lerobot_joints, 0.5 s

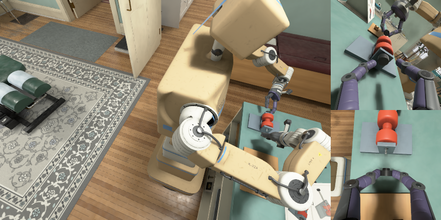R joints 77 9 -77 81 -71 -5 157, 405 26 934, 1 48 -88, 100 -1 0, 19, tips 0 -18 145, 0 18 146. L joints 67 28 -115 26 -47 101 139, 408 231 919, -18 -97 -17, -75 2 66, 41, tips 0 29 146, 0 -28 147. Torso joints 532. Base. Camera 21 -482 1656, -19 53 -82, 93 37 2
{"right_j1.pos": 77.4, "right_j2.pos": 9.2, "right_j3.pos": -77.4, "right_j4.pos": 81.1, "right_j5.pos": -70.7, "right_j6.pos": -4.8, "right_j7.pos": 157.5, "right_grip.pos": 15, "right_thumb_x.pos": 0.0, "right_thumb_y.pos": -17.8, "right_thumb_z.pos": 145.2, "right_index_x.pos": 0.0, "right_index_y.pos": 17.9, "right_index_z.pos": 145.9, "left_j1.pos": 67.5, "left_j2.pos": 27.8, "left_j3.pos": -114.9, "left_j4.pos": 25.6, "left_j5.pos": -46.7, "left_j6.pos": 100.5, "left_j7.pos": 138.8, "left_grip.pos": 32, "left_thumb_x.pos": 0.0, "left_thumb_y.pos": 29.2, "left_thumb_z.pos": 145.8, "left_index_x.pos": 0.0, "left_index_y.pos": -28.4, "left_index_z.pos": 146.6, "t1.pos": 531.9, "forward.pos": 0.0, "left.pos": 0.0, "turn_left.pos": 0.0}

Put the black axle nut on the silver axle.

{"right_j1.pos": 75.2, "right_j2.pos": 7.2, "right_j3.pos": -78.9, "right_j4.pos": 78.3, "right_j5.pos": -68.2, "right_j6.pos": -6.5, "right_j7.pos": 155.8, "right_grip.pos": 3, "right_thumb_x.pos": 0.0, "right_thumb_y.pos": 6.1, "right_thumb_z.pos": 133.3, "right_index_x.pos": 0.0, "right_index_y.pos": -18.0, "right_index_z.pos": 125.1, "left_j1.pos": 65.9, "left_j2.pos": 26.4, "left_j3.pos": -112.2, "left_j4.pos": 25.3, "left_j5.pos": -47.2, "left_j6.pos": 98.1, "left_j7.pos": 139.0, "left_grip.pos": 33, "left_thumb_x.pos": 0.0, "left_thumb_y.pos": 29.4, "left_thumb_z.pos": 145.9, "left_index_x.pos": 0.0, "left_index_y.pos": -28.8, "left_index_z.pos": 146.6, "t1.pos": 531.8, "forward.pos": 0.0, "left.pos": -0.1, "turn_left.pos": 0.0}
